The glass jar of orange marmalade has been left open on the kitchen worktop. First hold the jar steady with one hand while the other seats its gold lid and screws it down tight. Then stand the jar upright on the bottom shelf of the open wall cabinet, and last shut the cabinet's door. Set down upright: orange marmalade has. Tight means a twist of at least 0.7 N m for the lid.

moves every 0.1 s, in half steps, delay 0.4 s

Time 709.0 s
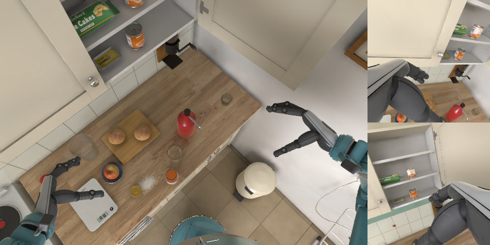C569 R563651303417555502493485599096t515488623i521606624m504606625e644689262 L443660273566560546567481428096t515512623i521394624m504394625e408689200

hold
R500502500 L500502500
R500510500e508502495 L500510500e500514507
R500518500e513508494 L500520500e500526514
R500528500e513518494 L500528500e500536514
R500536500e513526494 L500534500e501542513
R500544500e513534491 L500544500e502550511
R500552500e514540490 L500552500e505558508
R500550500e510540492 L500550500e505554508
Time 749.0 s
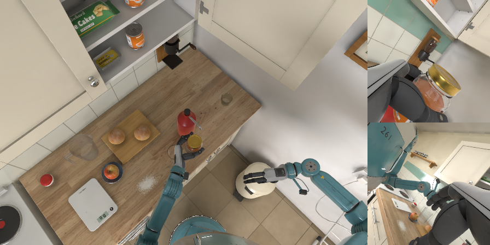C569 R579765288438578490422438500075t515502624i521591626m504592626e666731238 L517761330578517560560500420063t515493625i521409628m504421625e466787223

R534476517487530518500i500501500m500501500 L441424552500474500500e491460575
R533476519485532516500 L438426553499474502500e491456575
R530474519485532516500t501499500m500502500 L438426553499474502500e503454570
R530472524488532516500m500501500 L441424552502474501500e511452569
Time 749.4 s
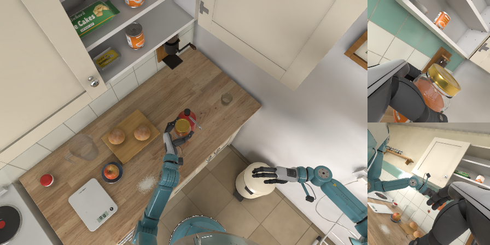C569 R586760291428569497432430524077t515501624i521593626m504593626e671729229 L503745342566517573574501433063t515493625i521409628m504421625e466783238

R532472525488532516500t500499500i500501500m500501500 L442422551502474501500e512448567
R532472528485532516500t500499500m500501500 L441424552500474500500e511442564
R530470531487530518500t500499500i500502500 L441424552500474500500e501432562
R529470533487530518500t500499500m500501500 L441426552500472500500e496426559
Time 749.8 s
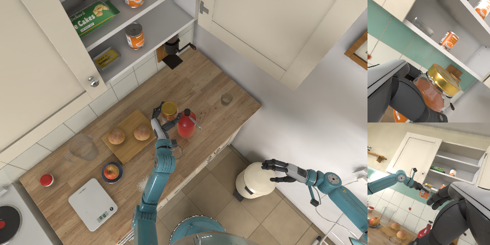C569 R593754295420560508449427546079t515500624i521594626m504594626e674725221 L490730354551517584586501448063t515493625i521409628m504421625e465774253

R530468535487532518500t500499500m500502500 L441426552500472500500
R529466540487532518500t500499500m500501500 L447430550500476500500
R532464544487530518500t500499500i500501500m500502500 L453438544500480500500
R531460548485530519500t500499500 L461450535499482502500t505468497i499511500e493434529
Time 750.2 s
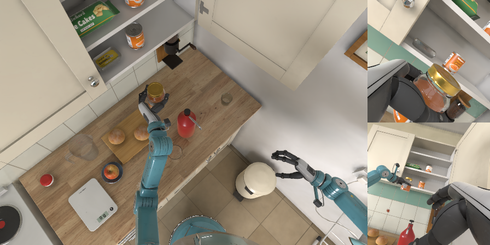C569 R599748302417552521471428562082t515498624i521595626m504595626e675722216 L477714365535516592594501465063t515493625i521409628m504421625e467762267

R531458555485530519500t500498500i500502499 L468460527501486503500e483444520
R531456560484528521500 L481476514502492501500e486466510
R532452565483526523500t500498500i500502500m500502500 L495490504500498500500
R532450570483524523500
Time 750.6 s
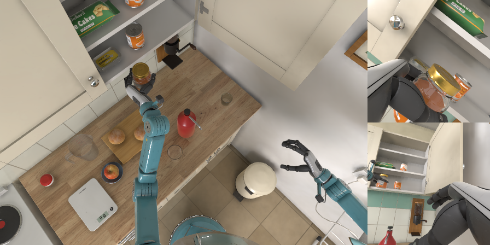C569 R606740311417544535495433574085t515497624i521597626m504597626e675720214 L464700376518516597598500482063t515493625i521409628m504421625e468746277

R532450572483520520500
R533452575482514522500e484534551 Le501500498
R532450577480508520500e478532562
R526458564482502517500e477524559
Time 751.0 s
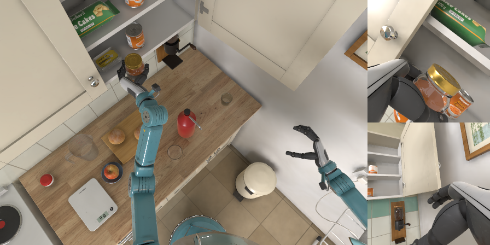C569 R612731324419537546520443580089t515495624i521599625m504598626e675721217 L460694380511516598599501489063t515493625i520409628m504421625e466738280

R514476535491500511500 L500498500
hold
R503498499
hold
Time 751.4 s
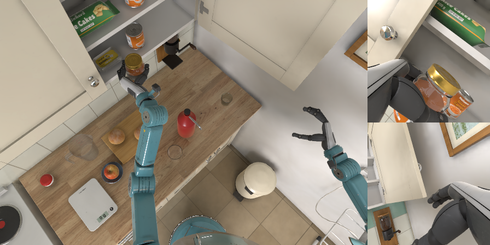C569 R618721339419532550536459584090t515494624i521599626m504599626e671728228 L460695380511516598599501488063t515493625i520409628m503421625e466738280

L501498498
hold
R503496507497500501500 L498498506
R508486521491496506500 L489500524
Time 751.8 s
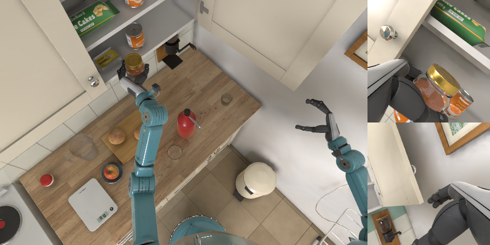C569 R619718343418530548537465586090t515494624i521599626m504599626e670730232 L460695380511516598599501488063t515493625i520409628m503421625e466738280

R510476540485492509500 L482500543
R513468554481488512500 L477502559498500499500
R513464558478486512500 L477502563
R509462558477486514500 L479502560
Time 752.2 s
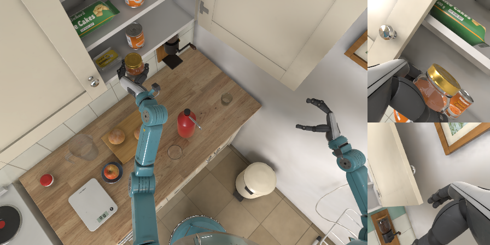C569 R620717345417530548538466586090t515494624i521599626m504599626e669730233 L459694381511516598599501488063t515493625i520409628m503421625e466738280

R498464556478486512500 L481500552
R484470556479484510500 L483500541t503468497
R470478552481486507500 L487500532
R460486541488490504500 L491500522
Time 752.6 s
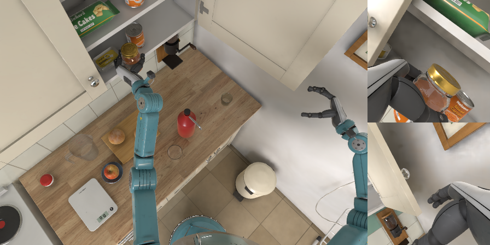C569 R622710355411528535531483593090t515494624i521599626m504599626e662730246 L455696394511517598599501488063t515493625i520409628m503421625e468729282

R457494530494496501500 L494498513
R459498519
R468498513
hold
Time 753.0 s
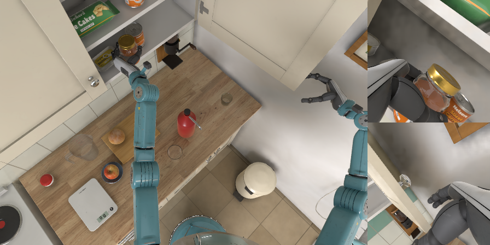C569 R617704366406526520521498598090t515494624i521599626m504599626e648721264 L451696403511517598599501488063t515493625i520409628m503421625e471715284

R496500502 L500498500
hold
hold
hold
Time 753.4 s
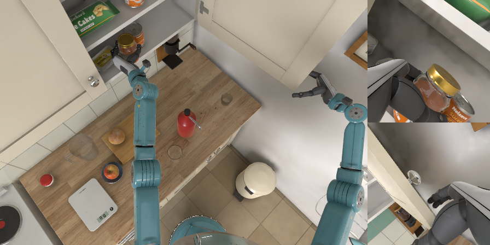C569 R609704370405526519519500598090t515494624i521599626m504599626e642718269 L451696404511517598599501488063t515493625i520409628m503421625e473709285

hold
L499500497
L499504497
L499508497500498500500
L500510500
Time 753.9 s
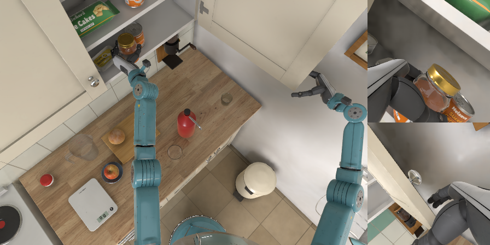C569 R609704370405526519520500598090t515494624i521599626m504599626e641718270 L451696404511517598599501488063t515493625i520409628m503421625e473709284

L502510501
L501498498
hold
hold
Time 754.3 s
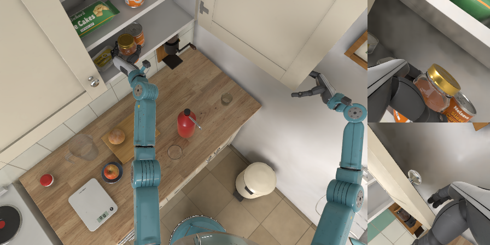C569 R609704370405526519520500598090t515494624i521599626m504599626e641718270 L451697404511517598599501489063t515493625i520409628m503421625e473711285

L500498500
hold
hold
Lt501475499i500509501m500508498
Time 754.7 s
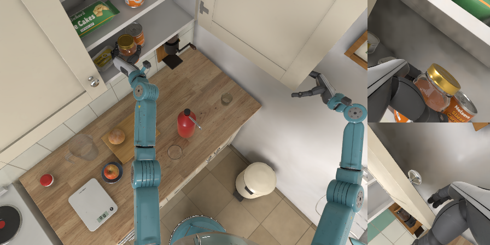C569 R609704370405526519520500598090t515494624i521599626m504599626e641718270 L451698404511517598599501489063t516493625i520409628m504421625e473711285

L500500500t500490500i500503500m500503499
Lt500501500i500499500m500499500
L500498500500500500500i500499500m500499500
Lt501500501i500498500m500498500
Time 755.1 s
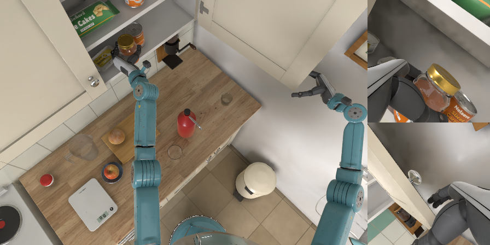C569 R609704370405526519520500598090t515494624i521599626m504599626e641718270 L451698404511516598599501489063t516493625i520409628m504421625e473710285

Lt501500501m500498500
hold
Lt501499500
Lt501500500m500498500
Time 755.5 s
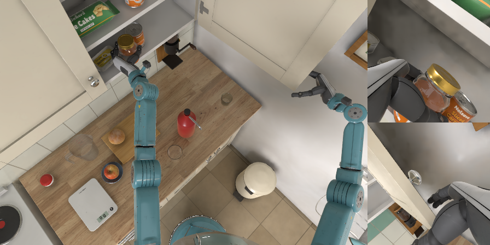C569 R609704370405526519520500598090t515494624i521599626m504599626e641718270 L451697404511516598599501489068t515496625i520407628m503419625e473710285

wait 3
Lt501499501
Li501500500
hold
Lt502497500
Lt502496500
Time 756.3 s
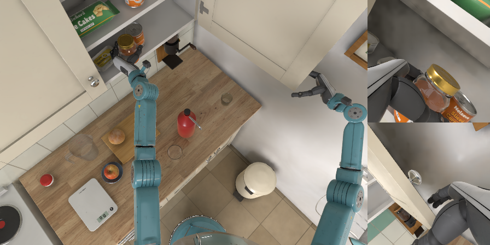C569 R609704370405526519520500598090t515494624i521599626m504599626e641718270 L451697404511516598599501489073t515499626i520407628m503416625e473710285

Lt502496500
Lt501502500i501495499m500493500
Lt500506499i501490497m501487500
Lt500508499i501487496m501485500
L500502500t499506499
Li500493498
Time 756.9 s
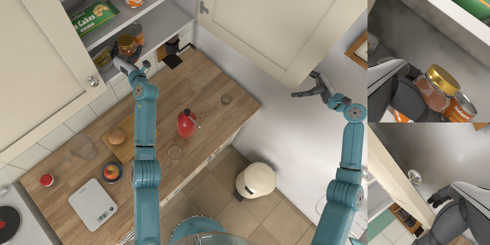C569 R609704370405526519520500598090t515494624i521599626m504599626e641718270 L451697404511516598599501489072t516499626i520407628m503416625e473710285

Lt499500500
hold
hold
Li500501500
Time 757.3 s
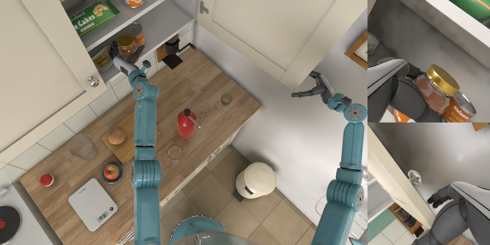C569 R609704370405526519520500598090t515494624i521599626m504599626e641718270 L451697404511516598599501489093t516507625i521398625m504400626e473710285

Li500502501m500502500
L499500487t500498500i500505501
L497500472i500505502m500501500
L494504461t500486502i500512502m500504500
L495502456t500498500i500504500
L497504460t500495499i500507499m500509500
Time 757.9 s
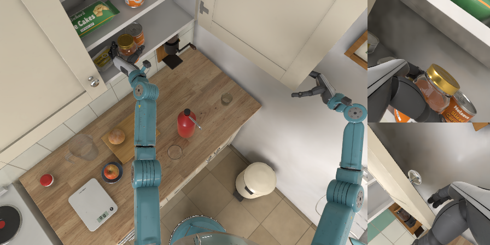C569 R609704370405526519520500598090t515494624i521599626m504599626e641718270 L451697404511516598599501489094t515507625i521396625m504400625e473710285

L497504467t500495499i500507499m500505500
L497502482t500494499i500502499m500505500
L497502493t500498500i500504500m500504500
Lt500497500i500503500m500502500
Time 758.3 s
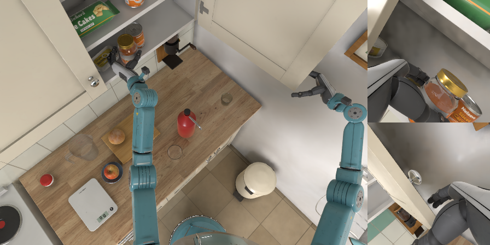C569 R609704370405526519520500598090t515494624i521599626m504599626e641718270 L450698396511516598599501489078t515498626i521406627m504404625e468726283

L500500500t500488499i500511500m500505499
Lt500497500i500503500m500504500
Li500501500m500501500
Lt500503500i500499500m500502500
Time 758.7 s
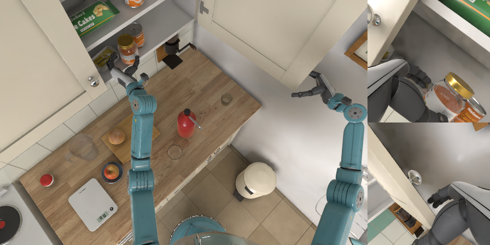C569 R609704370405526519520500598090t515494624i521599626m504599626e641718270 L449698392511516598599501489069t515494625i521410625m504411625e466731282

hold
L500500504
L498500511
L493500515
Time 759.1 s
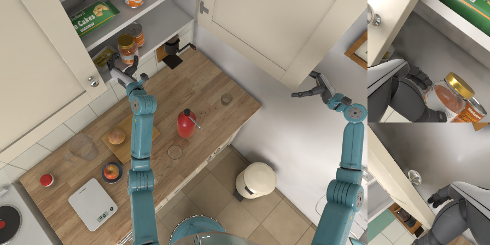C569 R609704370405526519520500598090t515494624i521599626m504599626e641718270 L449698392511516598599501489060t515490625i521416625m504415625e466731282

L488500516
L486500515t500499500
L486502515t500498500
L487500513
L489500510t500497500
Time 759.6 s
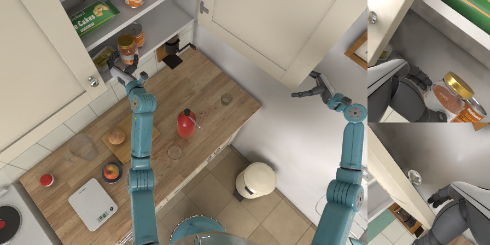C569 R609704370405526519520500598090t515494624i521599626m504599626e641718270 L449698394511516598599501489059t515491624i521416625m504416625e466729282

L494500506500500500500
hold
Lt500497500
Lt500497500
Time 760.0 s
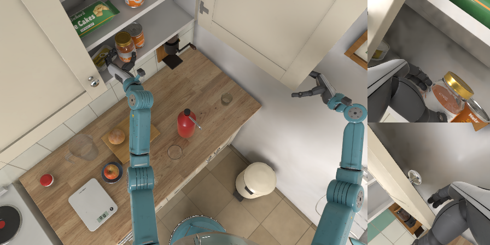C569 R609704370405526519520500598090t515494624i521599626m504599626e641718270 L446698397511516598599501489060t515491624i521416625m504416625e466725283

L499502502
Lt500497500
Lt500496500
L504500493
L517498477
R491500492 L530496460t500499500
R475500472 L540496447t500502500
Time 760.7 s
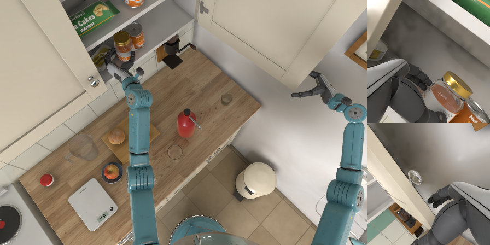C569 R609704370405526519520500598090t515494624i521599626m504599626e641718270 L445698397511516598599501489059t515490624i521416625m504416625e466724283

R456500453500498500500 L544508438500498504500t500497500i500505500m500505500e496562481
R443500440 L540534429498492515500e491576473
R430498434 L535558425494488525500t500495500i500505500m500509500e491582466
R426500434i500498500 L533566426495486527500t500496500i500505500m500505500e492580460
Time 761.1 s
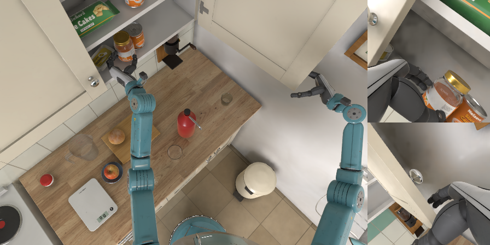C569 R608704369405526519520500598090t515494624i521599626m504599626e642719269 L450698391511516598599501489056t515487624i521416625m504416625e466730282

R426500437 L534564427495486527500t500492500i500509500m500508500
R426500441 L535566425493486529500t500491500i500505500m500504500
R423500446 L535566425493484529500t500489500i500508500m500508500
R419498449 L533566426495484527500t500490500m500507500
